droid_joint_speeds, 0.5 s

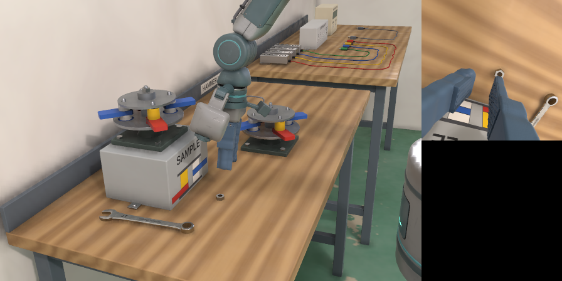R joints -10 32 113 11 30 -6, 541 118 79, 8 11 -99, -13 99 10, 23. Torso joints 180. Camera 174 982 530, 39 -84 -39, -91 -40 -4

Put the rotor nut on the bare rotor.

[-0.04, 0.20, -0.13, 0.25, 0.08, -0.19, 0.74, 0.000]
